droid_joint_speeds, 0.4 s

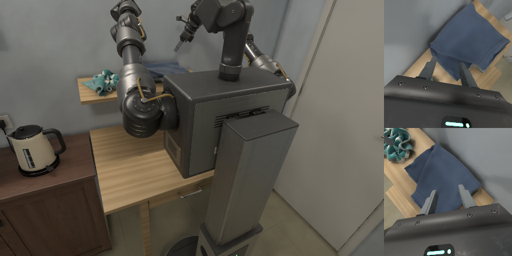R joints 118 6 -118 30 -65 50 -107, 752 -145 1347, 33 44 -83, 84 -55 4, 51. L joints 117 -6 -137 21 -46 67 -90, 764 74 1349, 30 -44 -85, -86 -51 -4, 54. Torso joints 850. Base. Camera -426 388 1623, 73 -42 -54, -46 -88 7

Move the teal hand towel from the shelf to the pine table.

[0.06, 0.28, 0.54, 0.73, -0.13, -0.70, 0.58, 0.19, 0.06, 0.29, 1.02, 0.32, -1.01, -1.03, -0.43, 0.19, 0.000, 0.000, 0.000, 0.000]
